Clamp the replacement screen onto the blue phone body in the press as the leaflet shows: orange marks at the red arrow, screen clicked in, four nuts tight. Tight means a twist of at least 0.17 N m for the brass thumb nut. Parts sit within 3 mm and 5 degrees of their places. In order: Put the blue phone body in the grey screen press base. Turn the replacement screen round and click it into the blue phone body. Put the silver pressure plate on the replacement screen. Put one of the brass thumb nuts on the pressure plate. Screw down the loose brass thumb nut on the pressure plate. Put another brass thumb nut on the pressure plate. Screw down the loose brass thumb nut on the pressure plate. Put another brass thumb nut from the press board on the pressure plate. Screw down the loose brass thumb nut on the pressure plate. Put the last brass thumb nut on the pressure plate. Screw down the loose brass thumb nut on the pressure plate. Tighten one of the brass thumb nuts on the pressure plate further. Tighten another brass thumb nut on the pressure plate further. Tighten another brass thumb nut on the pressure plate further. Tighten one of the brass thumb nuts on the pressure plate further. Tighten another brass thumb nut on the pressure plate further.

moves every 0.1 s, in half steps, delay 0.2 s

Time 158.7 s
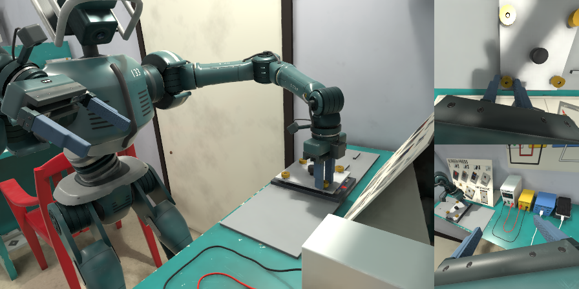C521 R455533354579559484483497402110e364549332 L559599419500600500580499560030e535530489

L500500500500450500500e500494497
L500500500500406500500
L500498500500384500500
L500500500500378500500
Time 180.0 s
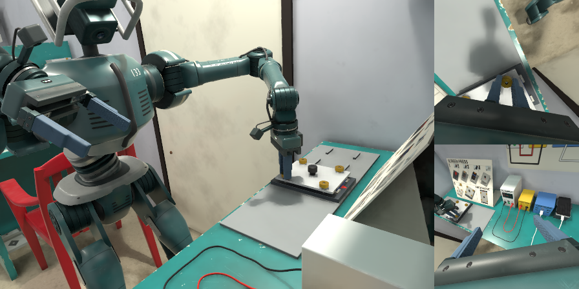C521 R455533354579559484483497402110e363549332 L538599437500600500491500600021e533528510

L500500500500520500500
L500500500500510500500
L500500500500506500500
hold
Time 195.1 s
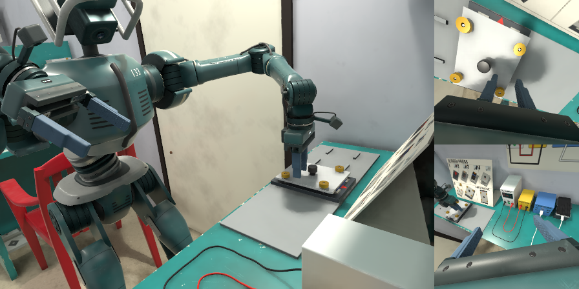C521 R455533354579559484483497402110e363549332 L547595429500600500456500410035e534524502

L534500472501400499500
L530500473501404499500
L527500476500412500500
L522504480499430499500
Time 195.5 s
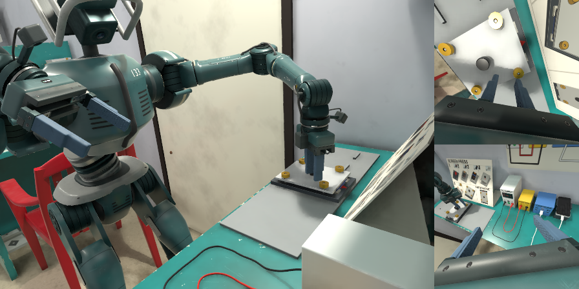C521 R455533354579559484483497402110e364549332 L554594423500600501529500404035e534524495

L516512485499450499500
L509518492500470500500
L504522499
L501520499500498500475
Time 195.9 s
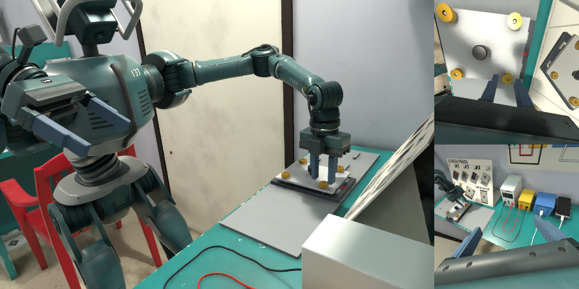C521 R455533354579559484483497402110e364549332 L558596419500600500569500428035e535525489

hold
L500502500
hold
hold
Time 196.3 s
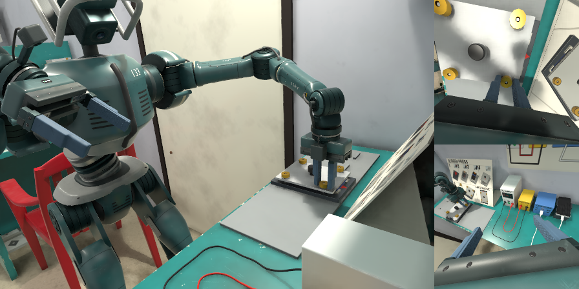C521 R455533354579559484483497402110e364549332 L559599419500600500571500430022e535527488

hold
L500500500500516500500
L500500500500542500500e499494501
L500500500500560500500
L500500500500568500500
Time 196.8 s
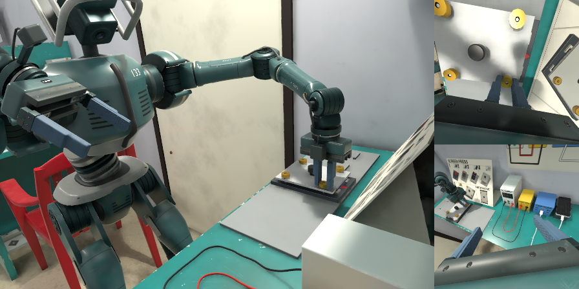C521 R455533354579559484483497402110e364549332 L559599419500600500568500427021e535527488

L500500500500568500500
L500500500500568500500
L500500500499568499500
L500500500499570499500
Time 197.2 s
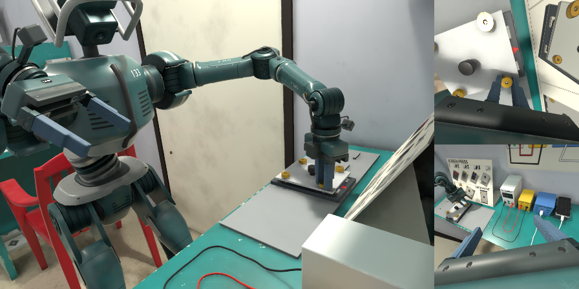C521 R455533354579559484483497402110e364549332 L559599419500600500527500404021e535527488

L500500500500564500500
L500500500500556500500
L500500500500542500500
L500500500500528500500
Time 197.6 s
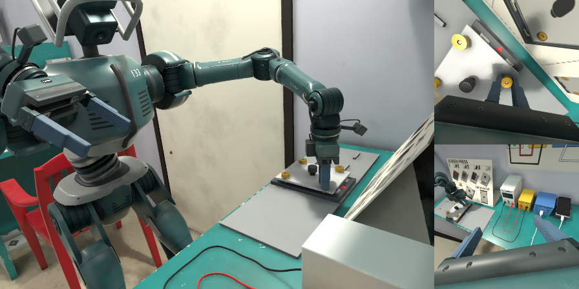C521 R455533354579559484483497402110e364549332 L559599419500600500479500402021e535528488

L500500500500516500500
L500500500500510500500
hold
L500500500500504500500
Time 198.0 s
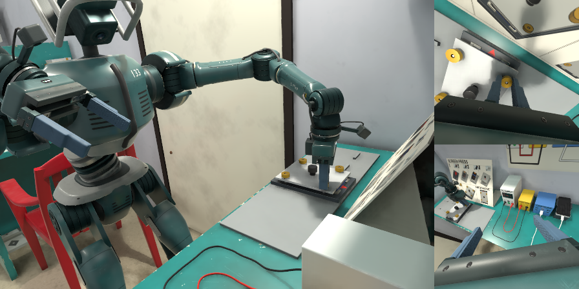C521 R455533354579559484483497402110e364549332 L559599419500600500459500409022e535528488

hold
hold
L500500500500504500514
L500500500500502500512
L500500500500502500500
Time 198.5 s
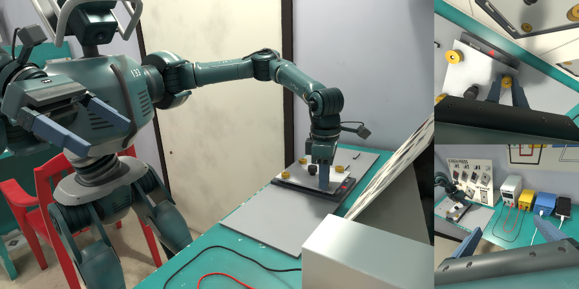C521 R455533354579559484483497402110e364549332 L559599419500600500457500410022e535528488

hold
L500492500
L501476501
L512472513
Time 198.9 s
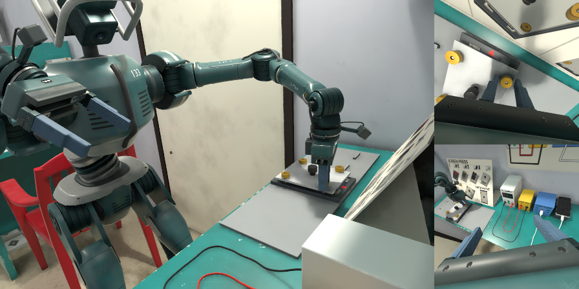C521 R455533354579559484483497402110e364549332 L559599419500600500456500410034e535528488

L531482534500502500500e500486521
L547492552500502500504
L556496562500502500500
L555500564500502500500
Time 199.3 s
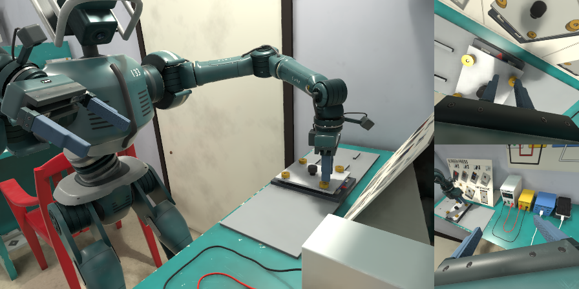C521 R455533354579559484483497402110e364549332 L563595424501600500456500410034e535526491

L547502555500502500500
L536506540
L524512527500502500500
L513518515
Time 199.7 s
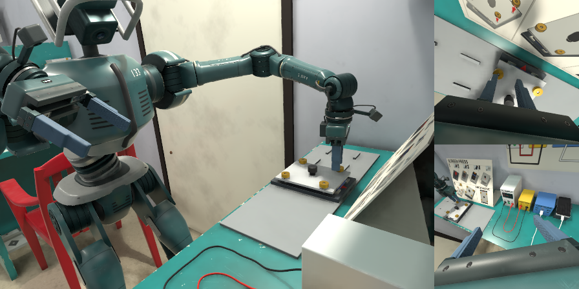C521 R455533354579559484483497402110e364549332 L574595437500600500454500411038e534526499

L505522506501500499503
L500520500
L499510499500500500497
L500502500
